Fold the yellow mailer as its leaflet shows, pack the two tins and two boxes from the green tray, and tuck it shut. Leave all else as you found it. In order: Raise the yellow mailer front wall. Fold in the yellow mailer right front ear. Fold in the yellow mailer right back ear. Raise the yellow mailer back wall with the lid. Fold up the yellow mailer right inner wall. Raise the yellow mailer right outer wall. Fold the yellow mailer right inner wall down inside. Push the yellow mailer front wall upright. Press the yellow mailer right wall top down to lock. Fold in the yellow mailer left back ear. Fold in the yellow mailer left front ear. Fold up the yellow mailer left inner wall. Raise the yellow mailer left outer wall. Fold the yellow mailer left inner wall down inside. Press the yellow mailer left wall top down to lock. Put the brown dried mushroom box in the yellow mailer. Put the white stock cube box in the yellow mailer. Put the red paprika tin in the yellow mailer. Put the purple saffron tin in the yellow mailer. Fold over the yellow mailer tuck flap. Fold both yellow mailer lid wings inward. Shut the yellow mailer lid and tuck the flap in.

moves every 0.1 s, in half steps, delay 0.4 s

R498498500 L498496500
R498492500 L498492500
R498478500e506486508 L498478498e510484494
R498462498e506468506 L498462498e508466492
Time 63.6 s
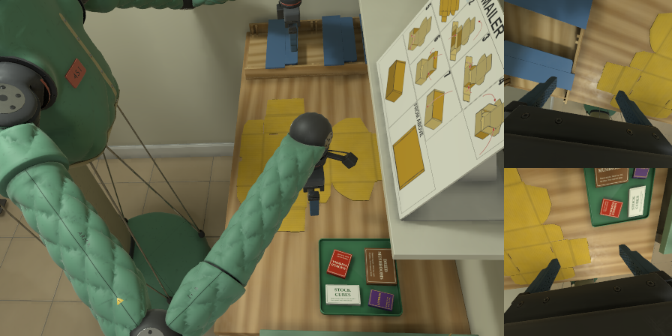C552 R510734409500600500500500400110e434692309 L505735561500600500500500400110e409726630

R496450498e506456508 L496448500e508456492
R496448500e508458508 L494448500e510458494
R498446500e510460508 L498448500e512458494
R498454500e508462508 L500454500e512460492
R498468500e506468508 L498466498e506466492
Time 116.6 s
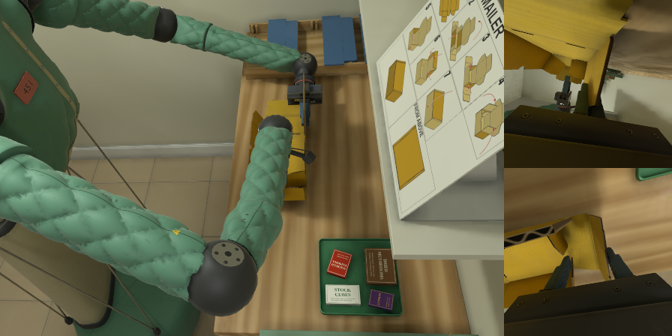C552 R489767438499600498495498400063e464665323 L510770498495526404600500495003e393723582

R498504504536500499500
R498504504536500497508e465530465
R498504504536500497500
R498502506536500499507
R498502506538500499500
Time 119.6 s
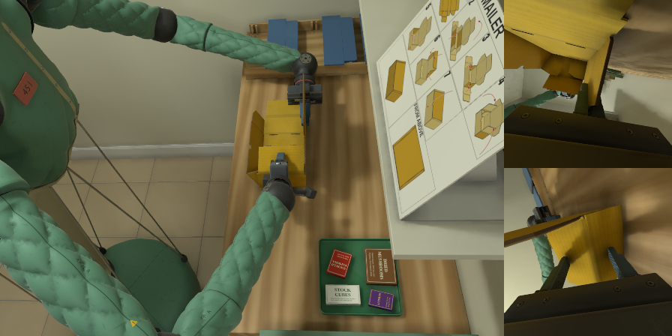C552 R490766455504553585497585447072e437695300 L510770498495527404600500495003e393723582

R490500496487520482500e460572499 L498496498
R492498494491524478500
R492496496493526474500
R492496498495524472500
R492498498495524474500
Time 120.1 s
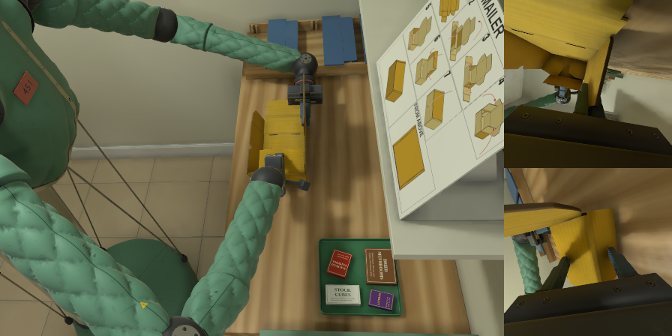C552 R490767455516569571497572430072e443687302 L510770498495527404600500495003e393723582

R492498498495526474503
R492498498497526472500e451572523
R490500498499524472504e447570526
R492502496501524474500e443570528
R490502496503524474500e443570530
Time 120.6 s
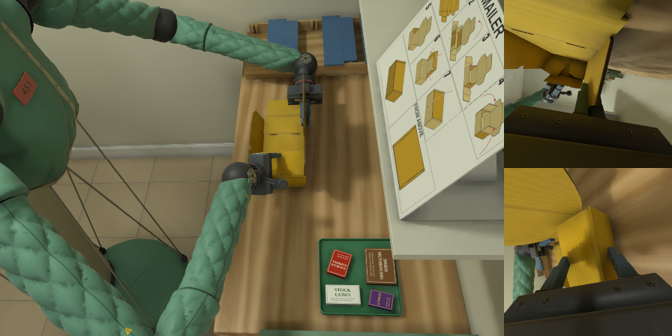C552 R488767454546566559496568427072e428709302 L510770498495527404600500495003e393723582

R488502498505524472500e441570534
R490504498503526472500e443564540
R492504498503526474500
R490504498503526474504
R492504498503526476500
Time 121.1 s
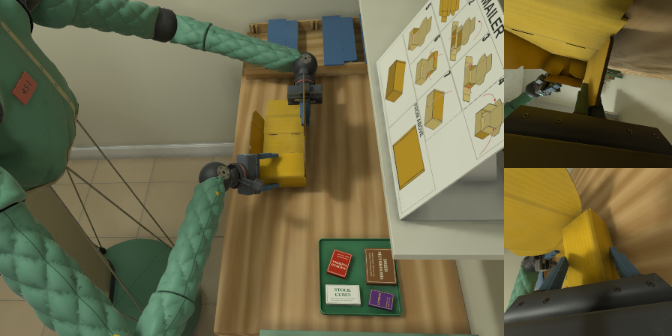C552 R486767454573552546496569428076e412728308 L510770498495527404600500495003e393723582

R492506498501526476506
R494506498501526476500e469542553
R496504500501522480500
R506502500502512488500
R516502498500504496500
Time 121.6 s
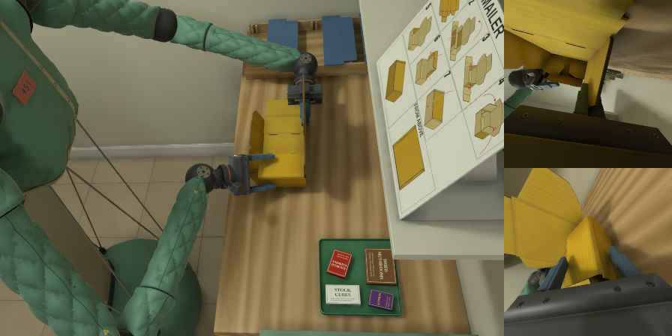C552 R484768453591530527496573432080e396744318 L510770498495527404600500495003e394723582

R522502495
R522502495
R522500497
R524498497e524494507
R524498497
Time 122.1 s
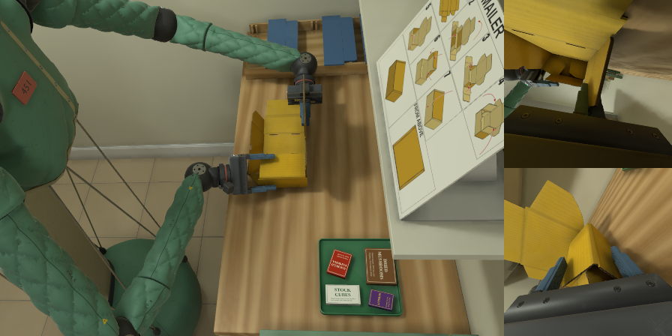C552 R486769453598516513497575434082e391751327 L510770499496527404600500495003e393723582

R524498501498500500494
R512494510494500500500
R504490514488500500490
R500492510478500501492
R500494504470500501489e530490515
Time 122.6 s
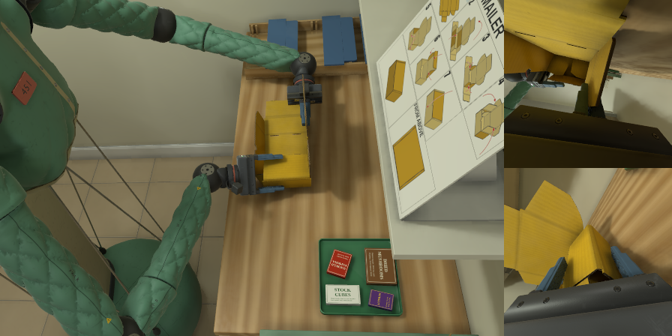C552 R492769453598516513497575433082e395750327 L510770499497527404600499497003e393723582

R500498502468500503500
R500500500468500503493
R500502500468498505500
R500502500468496507494e530488507
R498506498468496509500
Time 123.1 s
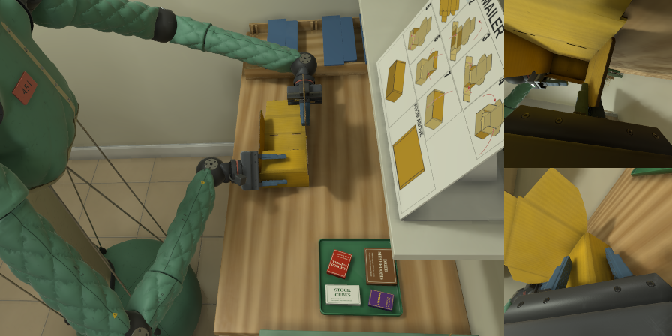C552 R493768455598519510496563422062e399749330 L510770499496526404600500496003e393723582

R498506498470498509490
R498506496468498509492e528488511
R498504496470498509490
R498506492468498509490
R498506490472498507478
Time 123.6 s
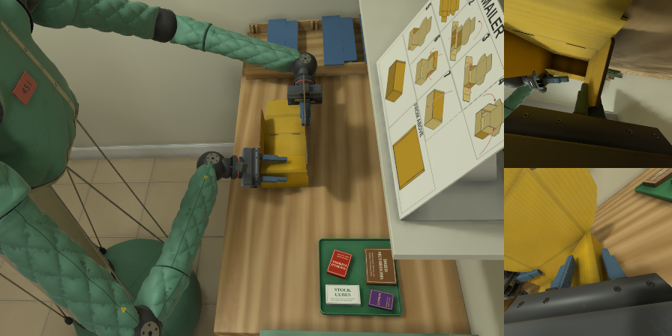C552 R494769455596526506496537407049e405746332 L510770499496527404600500496003e393723582

R498504488478500505500
R498500490486500502490e516492504
R500500488492500500500
R502498490496500500500
hold
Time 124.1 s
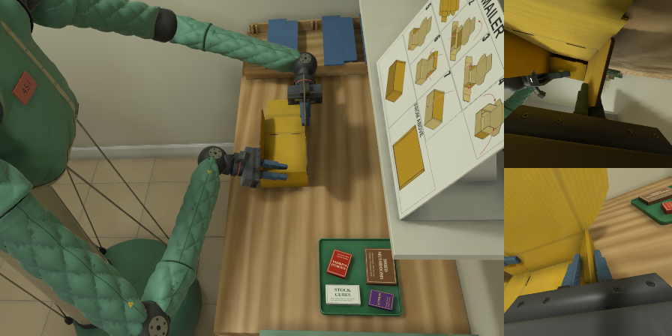C552 R493771454594534498495508400021e410744333 L510770499496527404600500495003e393723582

R500500494500502504508
R498500496500502514500
R496500496501502526500
R498502496501502534500e516494510
R500504498501502534500
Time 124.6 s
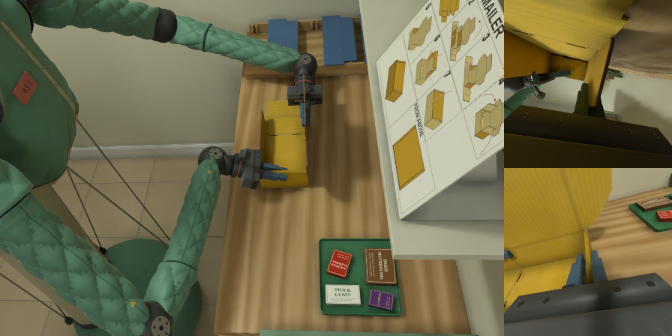C552 R493772452594534496496500400014e411742332 L510770498496527404600500496003e393723582

R504508500501500532500
R506514500501500532500
R506516500501502530503
R506516500501502530500e521494517
R506518500503500530500e523492517
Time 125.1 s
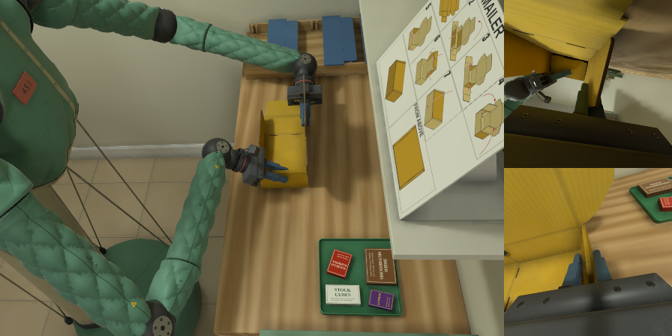C552 R493773452583555496495500400022e413742333 L510770498496526404600500496003e393723582

R506516500503500530500e521494519
R504516500501500530500
R504512498501500524487
R502504492500500514500
R500500486
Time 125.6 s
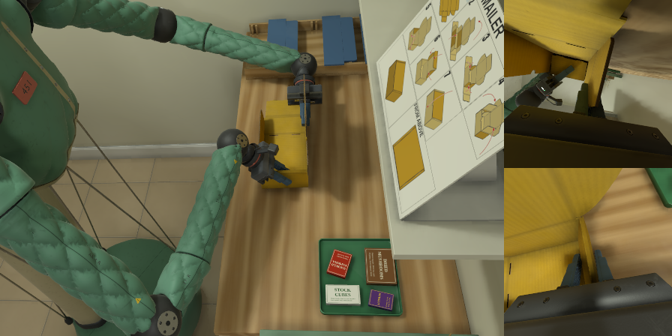C552 R495777453564576497495500400025e417740336 L510770498496526404600500496003e393723582

hold
R498498494500502500495
R500496496500502498493
R500496496498500498493
R500498496498500500494
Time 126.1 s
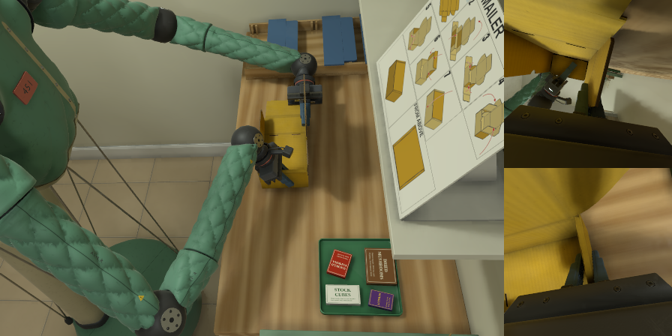C552 R496781452550587498496500400015e419740337 L510770498496526404600500496003e393724582

R500498498500502500495
R498496498500502498495
hold
hold
hold
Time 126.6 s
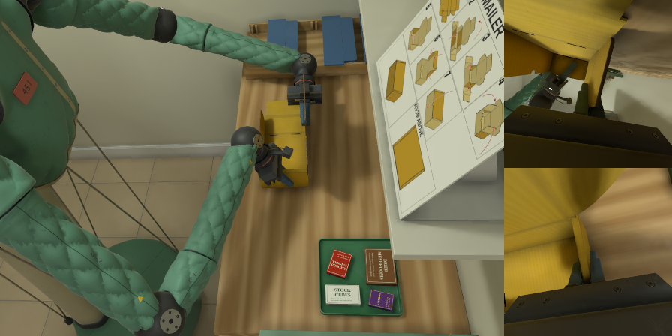C552 R496781452549587498496500400009e419740337 L510770498496526404600500496003e393723582

hold
R500496498
R502496498
hold
R500496496
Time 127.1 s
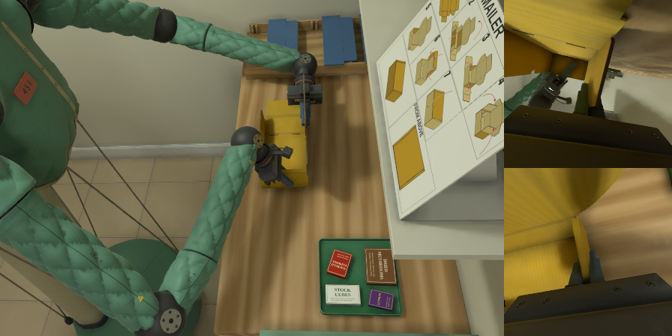C552 R496781452550587497496500400008e419740337 L510770498496526404600500496003e393723582

hold
hold
R502502496498502490506
R502508496493502482500
R504514496491502478500
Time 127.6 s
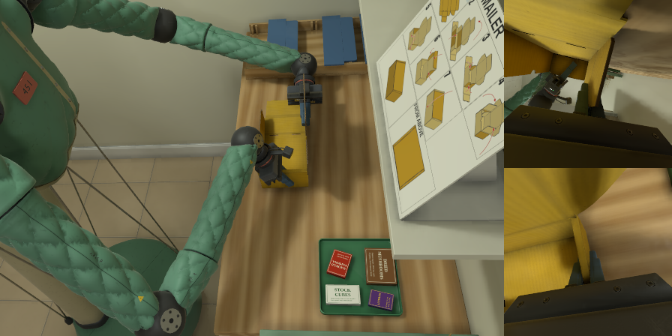C552 R496781451550587497496499400008e419740337 L510770498496526403600500496003e393723582

R504520494487502476500
R502526494485502474500
R502532494485502472506e498506512
R500532494487504476500
R498532494489504478500
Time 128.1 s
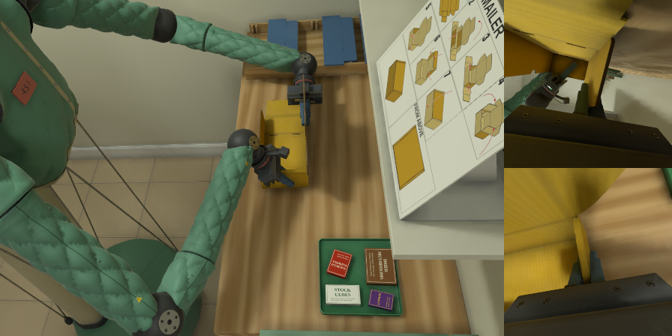C552 R497781451557582497497498400009e418740336 L510770498496527404600500496003e393723582

R498532494
hold
R498532494491504480513
R498532492487504480500
R498534490481504481510
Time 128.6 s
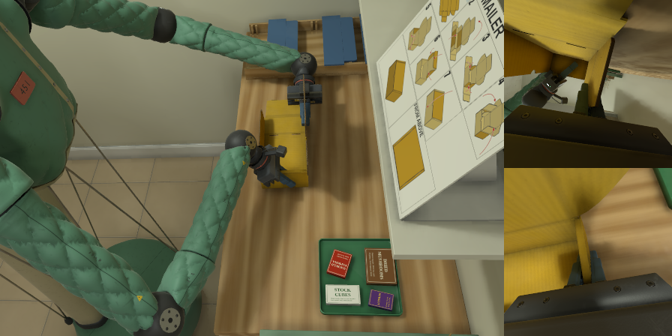C552 R498781451561579495498495400011e419739337 L510770498496527404600500496003e393723581

R496536488479504481500
R496538488477504481500
R496538490481504483500
hold
hold
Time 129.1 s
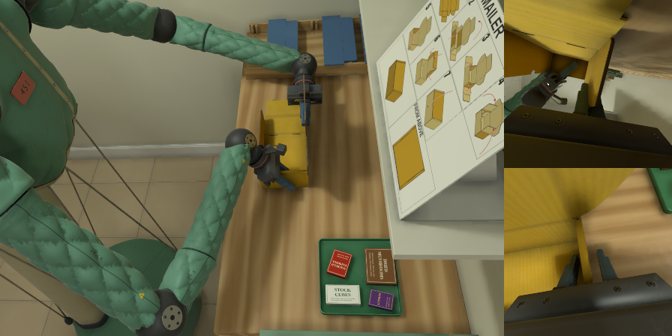C552 R498781450562578490498488401034e420739338 L510770498496527404600500496003e393723581

R496520498501504480497
R498502500507504480500e490504494
R496488502511502482500
R494478504514502488496
R492486504514502502500
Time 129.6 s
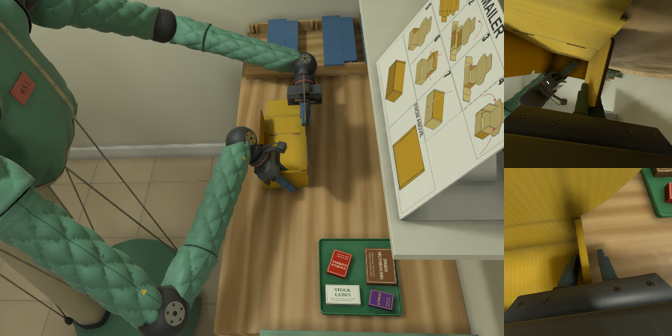C552 R498781450561578485498482402034e421739340 L510770498496527404600500496003e393723581

R492502502512502516497
R494510500513502524500e504498506
R494512502513500526500
R496506500506500516500
R496500498502500506500
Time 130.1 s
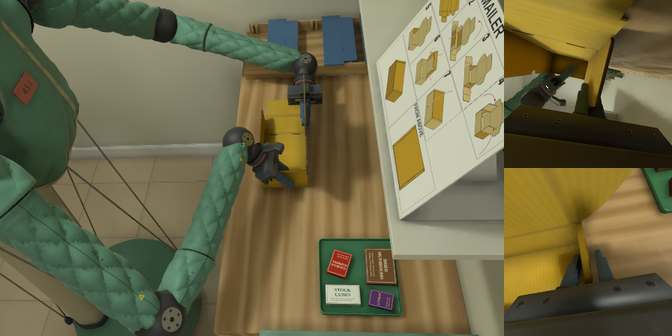C552 R497778451562578492495494400024e419740337 L510770499495526404600500495003e393723582

R498498498
R498498498500500500476
hold
hold
hold
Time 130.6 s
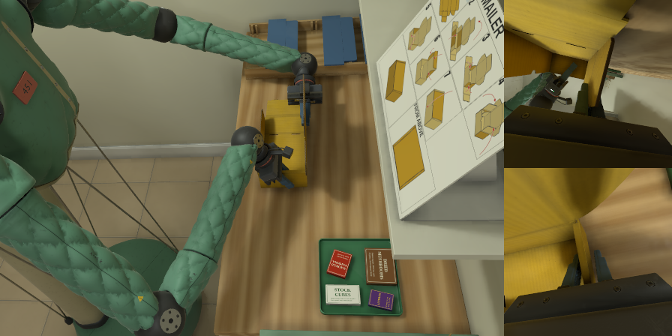C552 R496780451550587498495500400024e419740337 L510770498495526404600500495003e393723582

hold
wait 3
L498496500500500500540
L498496500500500500540
L498498500500500500540
L498498500500500500540
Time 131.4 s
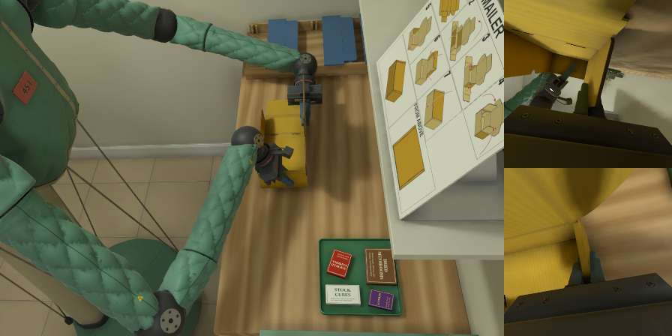C552 R496780452550587498495500400009e419740337 L510770498495526404600500495003e393723582

L498496500500500500540
L498496500500500498540
L498498498500500498530
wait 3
L498496504504500500500
L498498512508500500500
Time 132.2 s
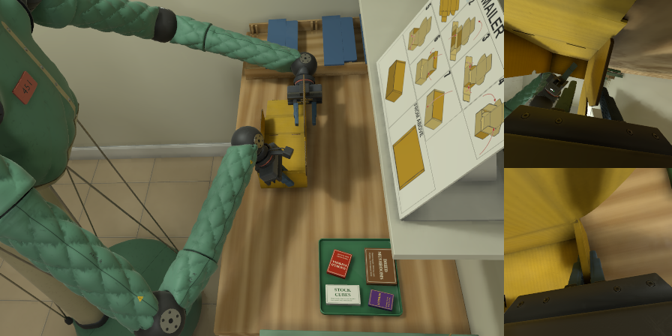C552 R496780451549587498495500400009e419740337 L510770499496526404600499495043e393723582

L499500524516500500500
L497502534522500499500
L495506542526500499500
L491512538528500499500e513466524
L489518536528500497500
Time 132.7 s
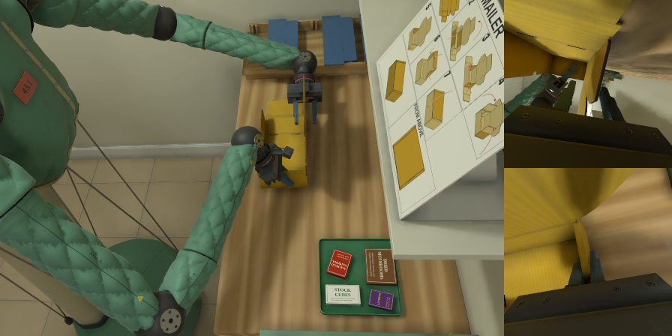C552 R496780451549587498495500400009e419740337 L510770501496530405600500495045e393722583

L489520534528500497500
L483516529520500499500
L470506517
L462500507498500500500
L462494497494500500500
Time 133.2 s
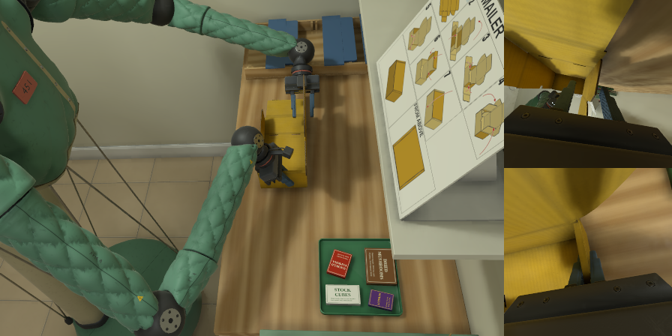C552 R496780451549587498495500400009e419740337 L508774511496553415600499495045e392713592

L462496491494500500500
L462498485494500500500
L465496477494502500500
L469496471494502500500
L475496469492502498500
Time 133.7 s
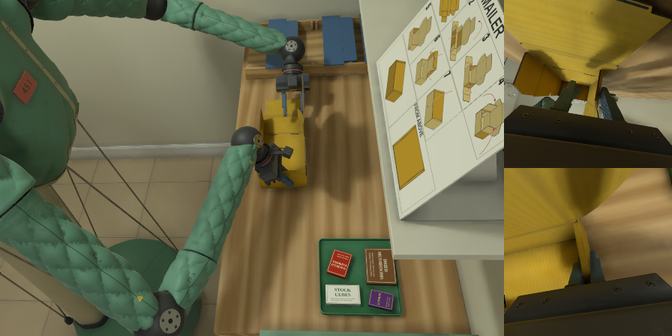C552 R496780452550587498496500400009e419740337 L500776515497556417600500496046e386711597

L479498465492504496500
L487500460494504494500e510516484
L495500460494504492500
L503498460492504492500
L509498460492504494500
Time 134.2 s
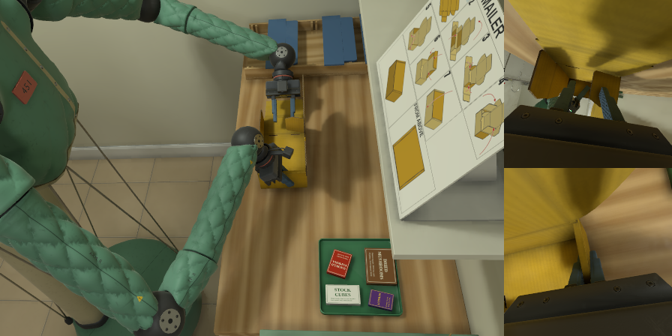C552 R496780451549587498495500400009e419740337 L492776508496550414600498494045e380713598

L515500464494504494500
L519500467494504494500
L521498473494502494500
L517498481496502494500
L512498490498502496500
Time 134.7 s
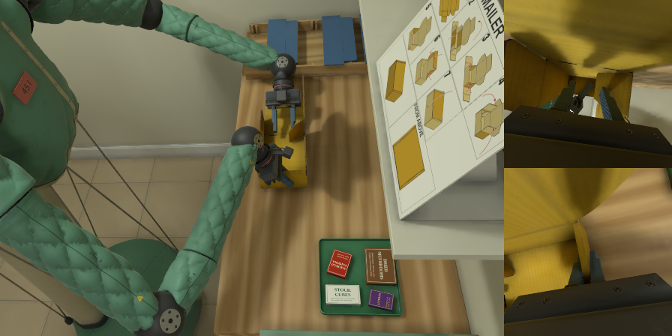C552 R496780451549587498495500400009e419740337 L493777498496545411599492491045e382718594

hold
hold
hold
hold
hold
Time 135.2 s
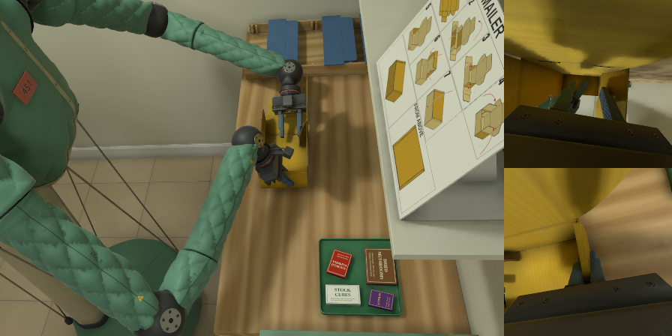C552 R496780451549587497494500400009e419740337 L498777493496541409599487489045e386722588

L492496506502500498500
L481498523506502496500
L471494545514504492500
L466484567522508485500
L470474575526510483500e485446552
L478468571529512481500
L476464555529514481500
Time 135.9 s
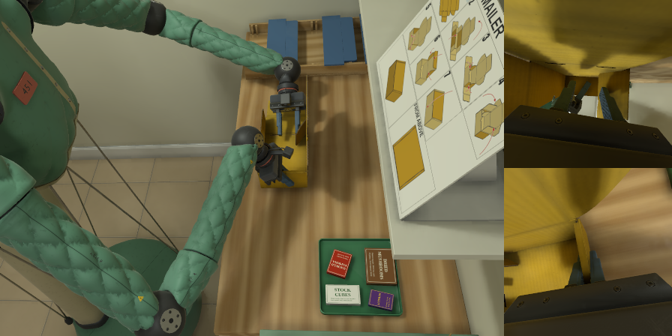C552 R496780451549587497495500400009e419740337 L495777497496544410598485488045e384721590

L461464535530516483500
L451468521530518483500
L448468517530518483500
L442476516528518483500
L438486512526520483500
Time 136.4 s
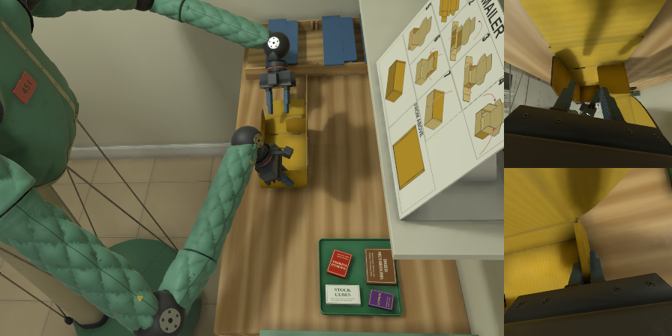C552 R496780452549587498495500400009e419740337 L488770515496566425593474473045e378706605

L436500510526524483500
L442518508524524485500
L458542503520524485500
L480570499516526486500e514522486
L496566496512522490500
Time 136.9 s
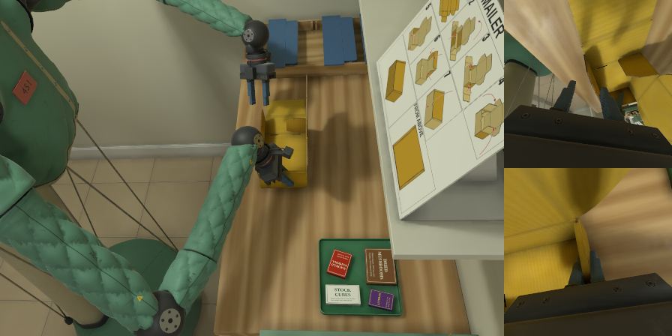C552 R496780451549587498495500400009e419740337 L472765520498584446580469449045e370693615

L500532498
L500504498
L498496498
hold
L506496502502504498500
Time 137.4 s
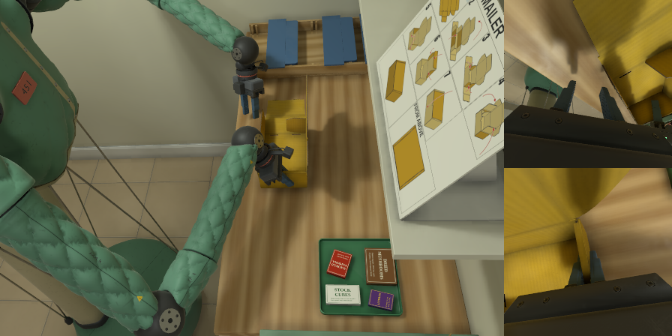C552 R496780451549587498495500400009e419740337 L466779520498591459563470429045e369694615

L524496505504514494500
L536496505506520490500
L540496503506522490500
L538494497506520492500
L538494491508520492500
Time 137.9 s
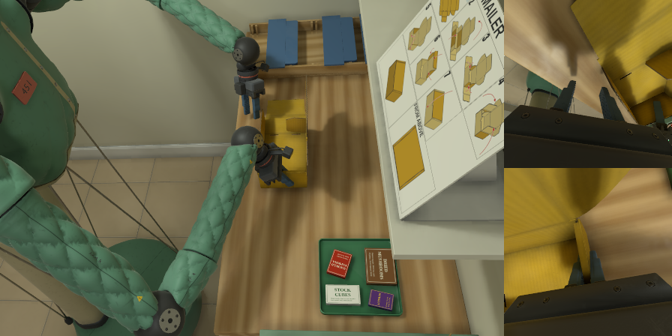C552 R496780451550587497495500400009e419740337 L467779521498592460561470427045e369694615

L536494485508522492500
L533494479506522492500
L529494473506522492500
L523494467506520492500
L517494465504520492500
